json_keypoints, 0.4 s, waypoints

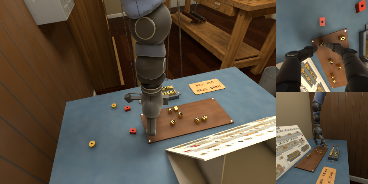R 240 -877 60, 0 0 -100, -22 98 0, 76, tips 0 -26 177, 15 20 178, -15 125 156. Base. Camera 353 -1179 528, -34 65 -68, 92 38 -10
{"arm": {"points": [239.8, -877.7, 180.1, 250.3, -924.0, 59.9, 229.1, -830.4, 60.3], "thumb": [0.0, -25.6, 177.5], "index": [15.2, 20.4, 178.0], "middle": [-15.2, 125.3, 156.5]}, "base": [0.0, 0.0, 0.000]}

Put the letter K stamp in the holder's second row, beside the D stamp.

{"arm": {"points": [239.8, -878.5, 178.4, 249.9, -923.0, 58.2, 229.6, -832.9, 58.6], "thumb": [0.0, -21.8, 176.7], "index": [15.2, 20.5, 177.9], "middle": [-15.2, 126.6, 155.5]}}
